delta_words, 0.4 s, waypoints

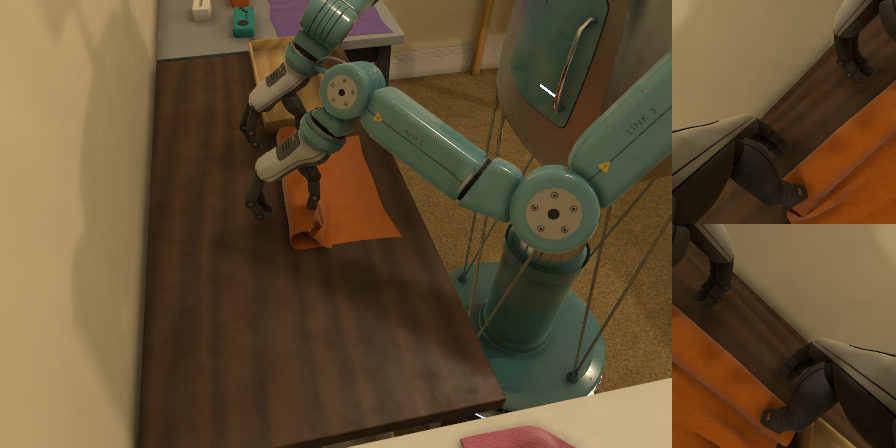R -101 560 765, 5 100 1, -98 5 -17, 53, tips 15 12 124, 21 80 125, 4 80 125. L -72 560 596, 6 100 1, 98 -6 17, 53, tips 15 -13 124, 21 -81 125, 4 -80 125. Base. Camera 608, 0 71 71, 100 0 0

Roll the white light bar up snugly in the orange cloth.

R right 19 down 8 away 4 tipaway 0 close 2t501503500i500501500m500500500 L right 20 down 8 away 3 tipaway 0 close 1t500499501i501500500m500500500 B500500500
